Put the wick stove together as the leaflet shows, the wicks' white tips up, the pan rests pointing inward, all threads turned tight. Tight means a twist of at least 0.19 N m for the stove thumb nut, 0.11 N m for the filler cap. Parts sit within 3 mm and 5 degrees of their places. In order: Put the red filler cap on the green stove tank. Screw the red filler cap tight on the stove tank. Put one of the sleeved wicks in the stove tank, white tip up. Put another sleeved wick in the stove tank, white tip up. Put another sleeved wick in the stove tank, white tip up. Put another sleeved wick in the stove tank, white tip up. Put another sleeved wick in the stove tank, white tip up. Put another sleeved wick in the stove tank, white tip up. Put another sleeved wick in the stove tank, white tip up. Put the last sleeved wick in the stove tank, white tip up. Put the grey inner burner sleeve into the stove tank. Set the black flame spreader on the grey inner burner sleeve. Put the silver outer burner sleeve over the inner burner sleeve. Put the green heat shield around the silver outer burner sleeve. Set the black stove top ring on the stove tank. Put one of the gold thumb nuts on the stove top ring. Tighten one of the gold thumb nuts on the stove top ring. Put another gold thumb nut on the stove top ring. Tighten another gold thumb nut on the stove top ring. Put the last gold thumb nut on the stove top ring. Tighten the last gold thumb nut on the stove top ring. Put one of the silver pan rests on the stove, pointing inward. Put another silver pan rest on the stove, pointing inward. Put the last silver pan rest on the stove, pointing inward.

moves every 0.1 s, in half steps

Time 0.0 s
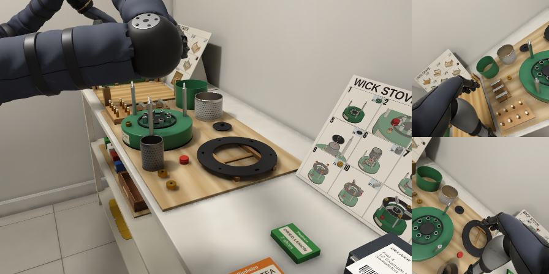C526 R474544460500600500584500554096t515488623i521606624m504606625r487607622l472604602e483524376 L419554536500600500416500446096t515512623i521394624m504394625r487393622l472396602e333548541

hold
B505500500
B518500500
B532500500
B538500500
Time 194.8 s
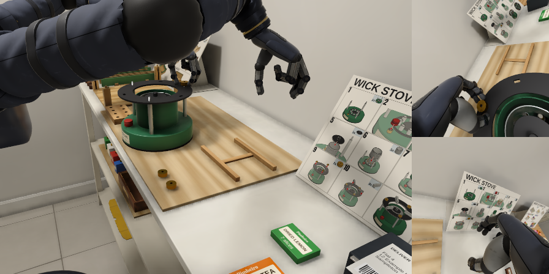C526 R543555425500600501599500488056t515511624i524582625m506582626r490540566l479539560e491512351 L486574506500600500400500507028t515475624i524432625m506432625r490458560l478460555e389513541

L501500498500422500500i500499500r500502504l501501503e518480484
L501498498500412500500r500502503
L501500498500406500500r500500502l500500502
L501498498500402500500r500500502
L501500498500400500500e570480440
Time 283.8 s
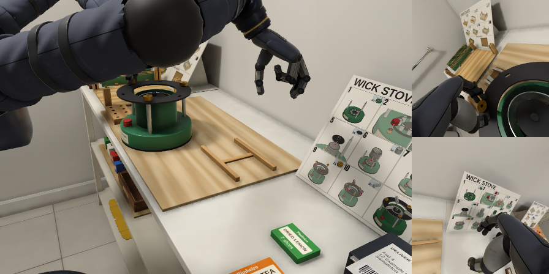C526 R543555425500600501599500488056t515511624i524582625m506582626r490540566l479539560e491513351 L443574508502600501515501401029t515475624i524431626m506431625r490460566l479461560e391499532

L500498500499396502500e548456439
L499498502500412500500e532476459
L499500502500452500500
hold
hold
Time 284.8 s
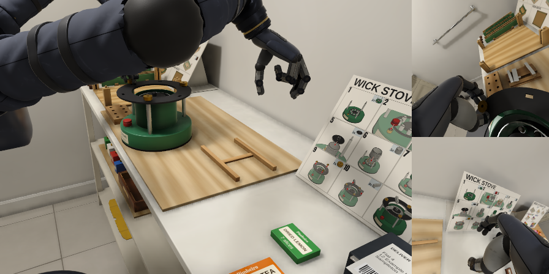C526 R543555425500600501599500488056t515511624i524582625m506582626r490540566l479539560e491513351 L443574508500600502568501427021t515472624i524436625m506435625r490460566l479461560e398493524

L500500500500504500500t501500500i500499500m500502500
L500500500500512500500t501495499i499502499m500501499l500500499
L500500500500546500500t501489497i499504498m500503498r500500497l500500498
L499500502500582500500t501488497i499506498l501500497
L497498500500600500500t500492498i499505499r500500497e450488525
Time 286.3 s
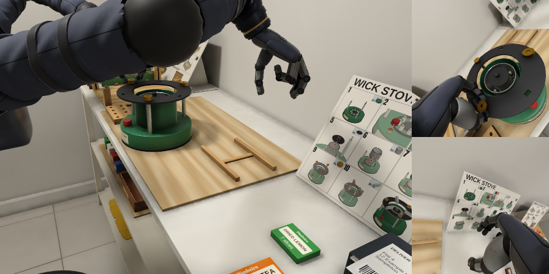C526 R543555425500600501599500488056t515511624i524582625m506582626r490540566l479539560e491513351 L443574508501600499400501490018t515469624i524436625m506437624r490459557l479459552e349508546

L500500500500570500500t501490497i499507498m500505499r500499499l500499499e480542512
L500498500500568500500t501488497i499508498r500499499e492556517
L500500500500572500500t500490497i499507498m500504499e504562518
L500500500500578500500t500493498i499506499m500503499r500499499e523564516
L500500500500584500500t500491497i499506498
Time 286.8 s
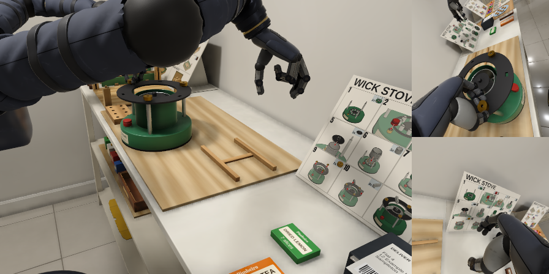C526 R543555425500600501599500488056t515511624i524582625m506582626r490540566l479539560e491513351 L443574508500600499417501555018t515470624i524436625m506437625r490458556l478458551e349522550

L500500500500592500500t500490497i499507498m500504498
L500500500500600500500t501488497i499508498m500505498
L500500500500604500500
L500500500500604500500t501490497i499507498
L498500499502604501500e596502481
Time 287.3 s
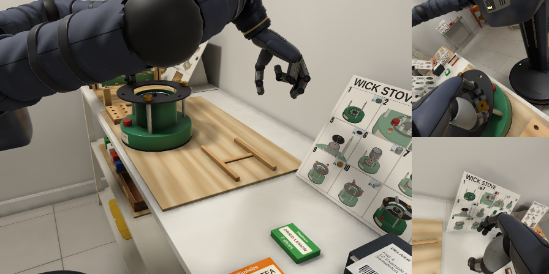C526 R543555425500600501599500488056t515511624i524582625m506582626r490540566l479539560e491513351 L443574508499600499495501600018t515470624i524436626m506437625r490457556l478458551e369528550

L498500499502604501500t501489497e591492475
L500500500500574500500e566486478
L500500500502530501500t501487497i499507498
L497500500
L497500500500500500500
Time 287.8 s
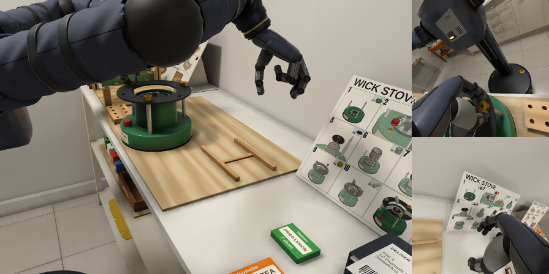C526 R543555425500600501599500488056t515511624i524582625m506582626r490540566l479539560e491513351 L443574508498600500546501589018t515470624i524437625m506438625r490457556l478458551e383526546

hold
Lt501488497m500503499
L497500500500498500500t500495498i499503499m500502499
L499500502500496500500t500501500i500499500m500499500
L497500500500466500500t500502500i500498500m500498500
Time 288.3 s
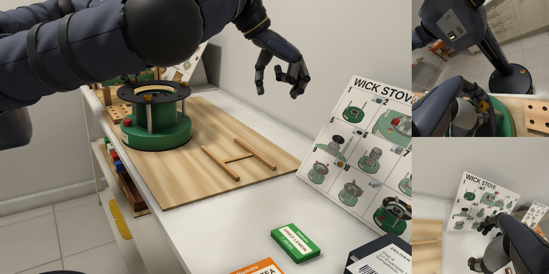C526 R543555425500600501599500488056t515511624i524582625m506582626r490540566l479539560e491513351 L443574508498600499545501589019t514471624i524436625m506437625r490457556l478458551e383526546

L497500500500426500500t500503500i500497500m500497500
L497500500500402500500t500503500i500496500m500496500e411496522
L497498500500396500500t501503500
L498498499501396498500r500500501l500500501
L498498499500396497500t500501500e407490506
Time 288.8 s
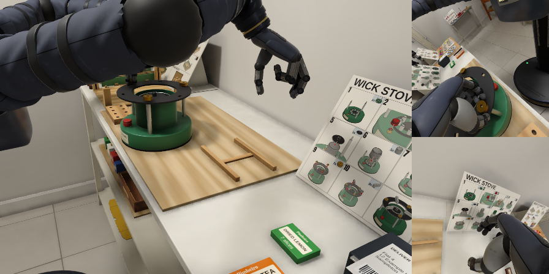C526 R543555425500600501599500488056t515511624i524582625m506582626r490540566l479539560e491513351 L443574508498600499472500596028t514475624i524432625m506433625r490457556l478458551e361526550

L498498499498402499500m500499500r500502504l500502504
L500498497498412499500r500501503l501502505e442476496
L500498497500418497500t501500500r500501507l500501504
L500498497500422497500r500501505l500500503
L500500497498426499500r500501505e491476493
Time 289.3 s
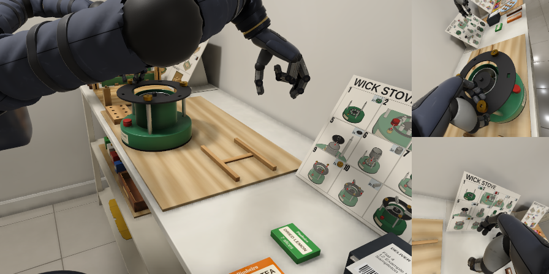C526 R543555425500600501599500488056t515511624i524582625m506582626r490540566l479539560e491513351 L442574508501600499406501535029t515476624i524432625m506432625r490459563l478460557e347521549

L501500498500424500500l501500502e508480496
L501498498500420500500
L501498498500418500500
L503500500500412500500l500501501
L503500500500404500500
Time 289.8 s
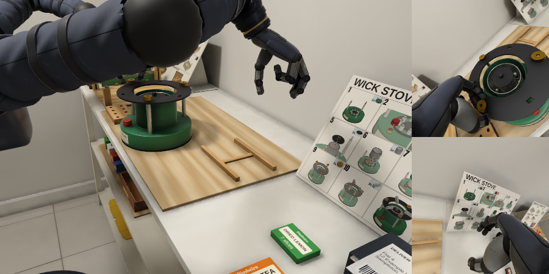C526 R543554425500600501599500488056t515511624i524582625m506582626r490540566l479539560e491513351 L442574507502600499408501460029t515476624i524432625m506432625r490460566l479460559e356514548

L503500500502398501500
L501500498502396501500e618462466
L501500498500396503500
L501500498500396503500e604472452
L500502500500396503500e587450438
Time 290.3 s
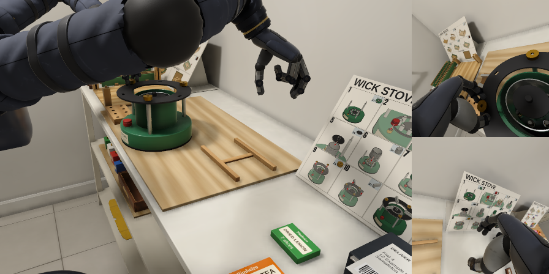C526 R543555425500600501599500488056t515511624i524582625m506582626r490540566l479539560e491513351 L443574508502600501481501402029t515476624i524432625m506432625r490460566l478461559e384506539

L500500500500394503500e570436430
L500498500500394503500e557442430
L500500500499398502500e545456439
L500500500500428500500e528472458
L500498500500470500500
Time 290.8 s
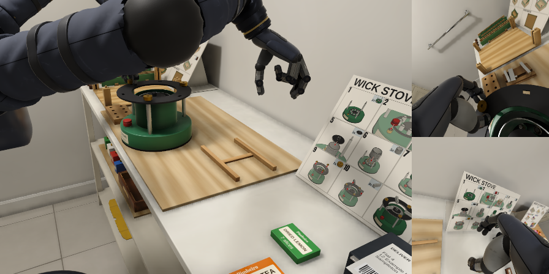C526 R544555424500600501599500488056t515511624i524582625m506582626r490540566l479539560e491513351 L443574508501600502565501424029t515476624i524432625m506432625r490460566l478461559e398493523

hold
hold
Lt500498500i499502500m500501500
L500500500500502500500t500495500i499505500m500504500
L500500500500504500500i500505500
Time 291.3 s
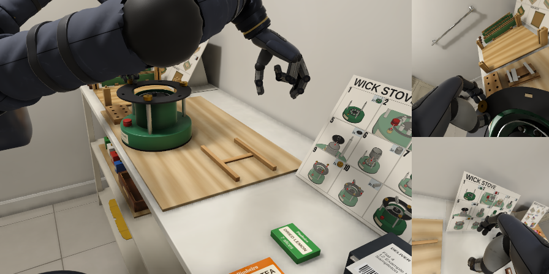C526 R543555425500600501599500488056t515511624i524582625m506582626r490540566l479539560e491513351 L443574508500600502567501426025t515474624i523434625m506433625r490460566l478461559e398492523

L500500500500504500500t500495500i500505500m500504500
L500500500500504500500t500496500i500501500m500504500
L498500499500510500500t499500500i500501500m501500500
L498500499500544500500t500495498i499504499m500501499
L499502502500582500500t500489497i499507498m500504498r500500497l501499498e465488516
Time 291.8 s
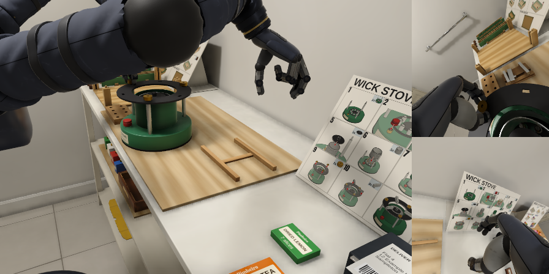C526 R544555425500600501599500488056t515511624i524582625m506582626r490540566l479539560e491513351 L443574508501600502553501415020t516471624i524436626m506436625r490460566l478461559e397492524

L497500500500600500500t501486496i499508498m500506498
L497498500500602500500i499507498r500500497l501500497
L497500500500602500500t500486496i499508498m500506498r500500497l500500498e424502542
L497500500500602500500l500500498
L497498500500602500500r500500497l500500498e400528553
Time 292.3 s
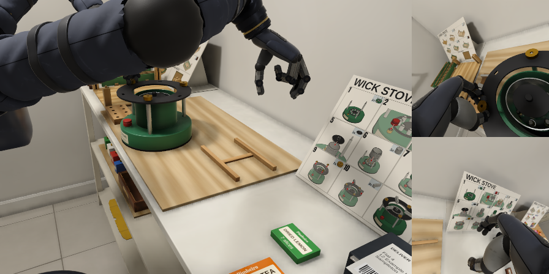C526 R543555425500600501599500488056t515511624i524582625m506582626r490540566l479539560e491513351 L443574508501600500461501408018t516470624i524437626m507437625r490460561l479460556e378492534

L497500500498602499500l500499498e391554562
L497500500498602499500r500499497l500499498e390574559
L499500502500598500500
L499500502500588497500l500499498
L499500502498578499500r499499498
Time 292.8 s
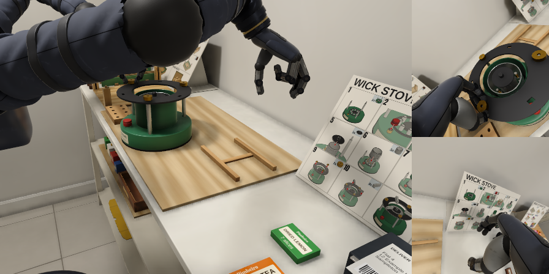C526 R543555425500600501599500488056t515511624i524582625m506582626r490540566l479539560e491513351 L443574508501600500403501476018t516469624i524437626m507436625r491459558l478459553e352507546

L499500502498574499500
L499500502498572499500
L500498503498570499500r500498499l500500499e490548513
L500500503499572502500e506564518
L500500503499578502500e525570517
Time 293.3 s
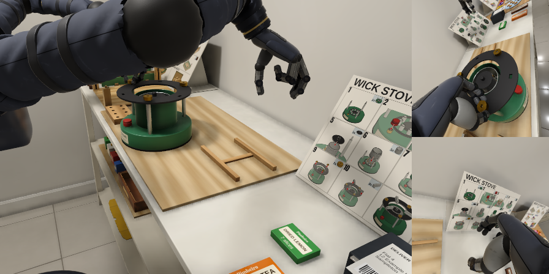C526 R543555425500600501599500488056t515511624i524582625m506582626r490540566l479539560e491513351 L443574508500600499410501543018t515469624i524438626m507436625r490457556l478458551e348519549

L502500501500584500500e541558512
L500500503500592500500
L502500501499598502500
L502500501499602502500
L500500500499604502500e594502487
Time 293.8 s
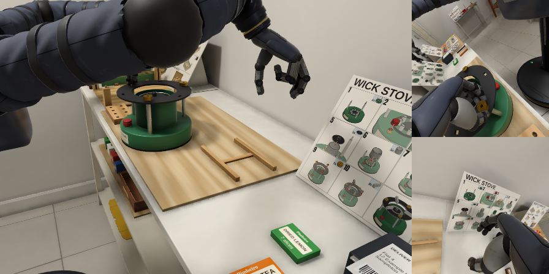C526 R543555425500600501599500488056t515511624i524582625m506582626r490540566l479539560e491513351 L443574508499600499476501597018t515469624i524437626m507436625r490457556l478458551e364529550

L501500498502604501500
L501500498502600501500t502488496m499507497e594490474
L500500500499568502500
hold
L498498499502506501500
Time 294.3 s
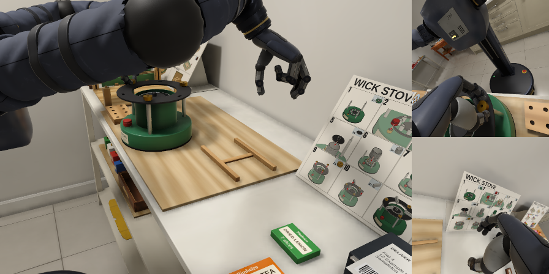C526 R544555425500600501599500488056t515511624i524582625m506582626r490540566l479539560e491513351 L443574508498600498543502590017t517470624i524438626m506437625r490457556l478458551e382528546

hold
L500500500t500488497i499506498m500504499
L500500500500498500500t500495499i500503499m500502499
L500500500500494500500t500501500i500499500m500499500
L497500500501462498500t500502500i500498500m500498500e466496511
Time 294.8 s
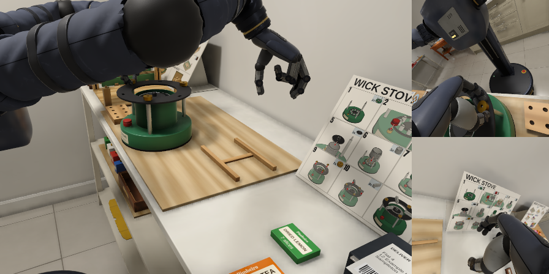C526 R543555425500600501599500488056t515511624i524582625m506582626r490540566l479539560e491513351 L443574508498600499543502590019t516471624i524438626m506437625r490457556l478458551e382528546

L497500500501422498500t500503500i500497500m500497500
L497498500500402500500t500503500i500496500m500496500e409498522
L497498500498398499500t500502500
L497500500498396499500i500496500m500499500r500501502l500501501e403490510
L498500499498396499500t499501500r500502506l501502505
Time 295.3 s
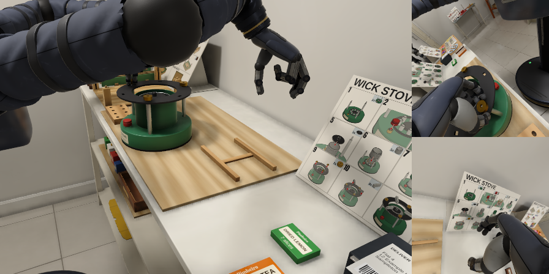C526 R543555425500600501599500488056t515511624i524582625m506582626r490540566l479539560e491513351 L442574508499600499459501591027t516474624i524432626m506432625r490457556l478459551e360527551

L500498497498404499500i499499499m501500500r500501504l501501504
L498498496498412499500r500503504l501502503e445480495
L498498499501418498500m500499500r500502504l500501504
L498498499501422498500
L500500497498424499500l500499503e495478493
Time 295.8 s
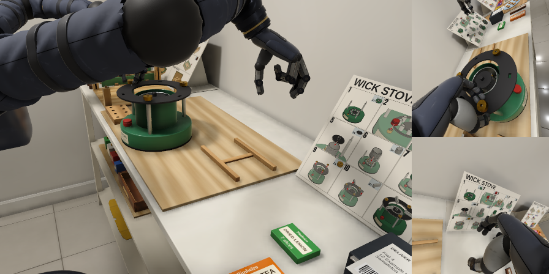C526 R543555425500600501599500488056t515511624i524582625m506582626r490540566l479539560e491513351 L442574508501600499405501531029t515475624i523431625m506431625r490460564l478461558e346522550

L500500497500422500500r500500502l501500502
L501498498500422500500e531464493
L501498498500420500500r500499501
L501500498500412500500r500499501
L504500498500404500500e596456481
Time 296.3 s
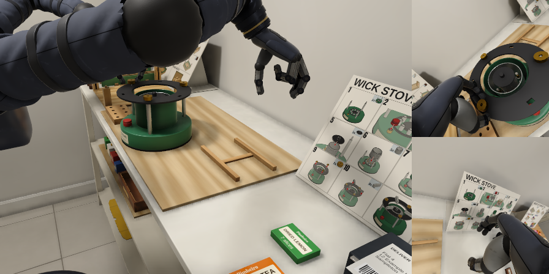C526 R543554425500600501599500488056t515511624i524582625m506582626r490540566l479539560e491513351 L442574508502600499410501457029t515475624i523431625m506431625r490460566l479461560e356513548

L504500498500400500500
L503500500500398503500e615456461
L501502498500396503500
L500500500500396503500e601476452
L500502500500396503500e586464443
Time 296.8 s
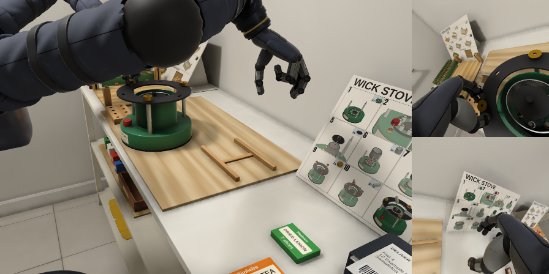C526 R543555425500600501599500488056t515511624i524582625m506582626r490540566l479539560e491513351 L443574508502600501484501401029t515475624i523431625m506431625r490460566l479461560e385504538

L500502500500396503500e569450435
L500500497499396502500e556452435
L501498498500402500500e544466448
L500498500500436500500e525482469
hold
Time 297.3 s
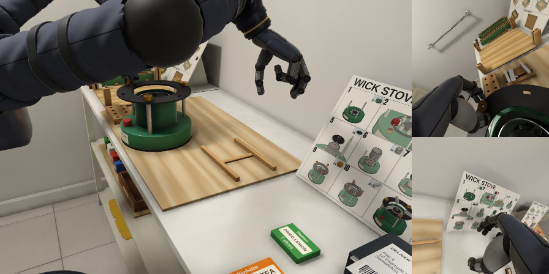C526 R544555424500600501599500488056t515511624i524582625m506582626r490540566l479539560e491513351 L443574508501600502565501424029t515475624i523431625m506431625r490460566l479461560e398493524

hold
hold
L500500500t500497500i500501500m500502500
L500500500500502500500t500496500i500509500m500504500
L500500500500504500500t500496500
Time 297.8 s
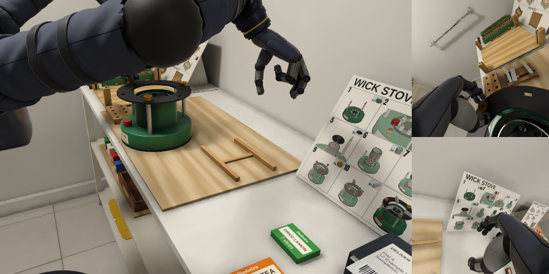C526 R543555425500600501599500488056t515511624i524582625m506582626r490540566l479539560e491513351 L443574508501600502565501424027t515474624i523432625m506432625r490460566l479461560e398493524

Lt500496500i500503500m500504500
L500500500500504500500t500501500i500498500m500504500
L500500500500510500500m500504500
L500500500500544500500t500497500i500503500m501500500
L500500500500582500500t500491498i499506499m500501499r500500498l500499498
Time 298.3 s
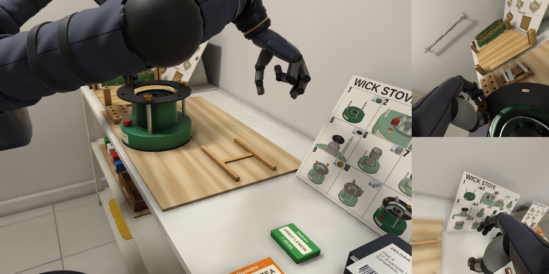C526 R544555425500600501599500488056t515511624i524582625m506582626r490540566l479539560e491513351 L443574508501600502552501414021t515472624i524435625m506437625r490460566l479461560e396493525

L498500499500598500500t500493499i500504499r500500497l501500497e450488525
L497500500500602500500t500493498i500503499m500503498r500500497l501500497
L497498500500602500500t499492498i500504499m500504498r500500497l501500497
L497498500500602500500t499491498i499505499r500500497e410514549
L496500502500602500500t499490497i499506498m500505498r500500497l500500498
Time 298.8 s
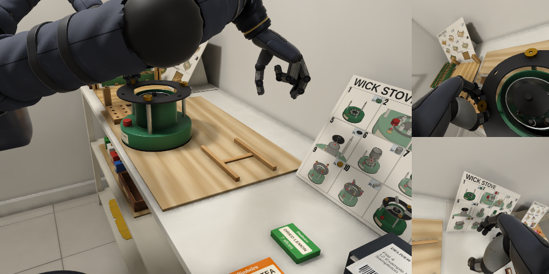C526 R543555425500600501599500488056t515511624i524582625m506582626r490540566l479539560e491513351 L443574508501600500460501408018t516470624i524437625m506436625r490460561l480461556e378493535

L497498500500602500500t499488496m500506498r500500497l500500498
L497498500498600499500i499507498l500500498e390570553
L498498503500596497500r500499497l500499498
L498498503500588497500m499507497
L499498502500580500500l500499499
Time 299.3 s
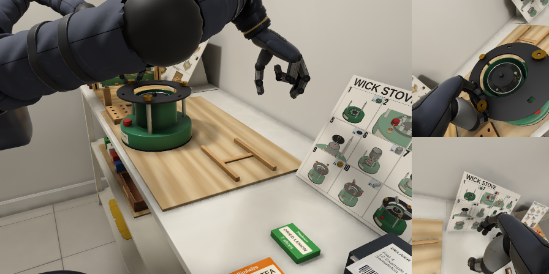C526 R543555425500600501599500488056t515511624i524582625m506582626r490540566l479539560e491513351 L443574508501600499403501476018t516469624i524437625m506436625r491459557l479460552e352509546

L500500503498576499500r499499499l500499499
L500498503498574499500e477540510
L500498503498572499500e492552514
L500498503498574499500r500498499l500499499e509562515
L500498503499580502500e523566516
